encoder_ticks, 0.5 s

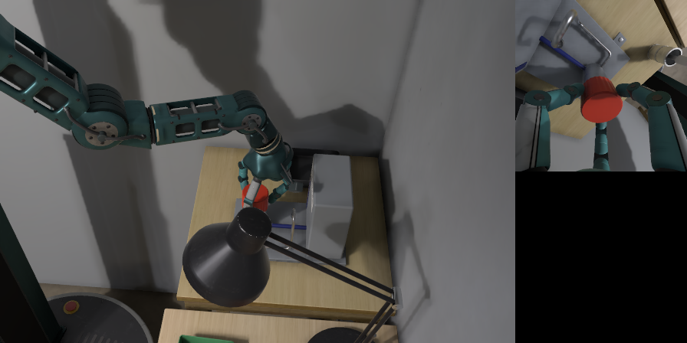R joints -34 30 58 -6 -59 -168, 484 261 898, -18 -8 -98, -90 -39 20, 53, tips 0 -36 152, 29 16 152, -30 17 152. Torso joints 832. Base. Camera 686 -498 1804, -18 67 -72, 96 28 3
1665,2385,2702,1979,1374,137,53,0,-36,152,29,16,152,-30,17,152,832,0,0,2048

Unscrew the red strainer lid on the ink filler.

1652,2398,2678,1829,1309,497,67,0,-42,152,37,21,152,-37,21,152,832,0,0,2048
